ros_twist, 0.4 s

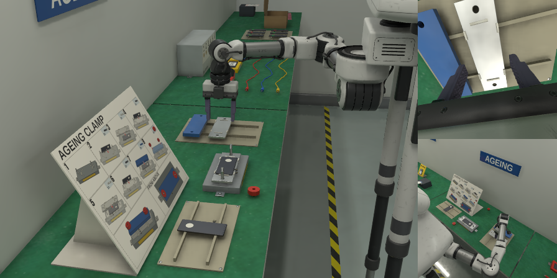R 657 -219 58, 0 1 -100, -100 -2 0, 71. Base. Camera 361 1310 657, 20 -89 -40, -98 -21 -2

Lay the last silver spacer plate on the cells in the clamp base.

twist: {linear: {x: -0.003, y: 0.005, z: -0.057}, angular: {x: 0.00, y: 0.00, z: -0.02}}
gripper: {position: 0.071}
cmd_vel: {linear: {x: 0.000, y: 0.000}, angular: {z: 0.000}}
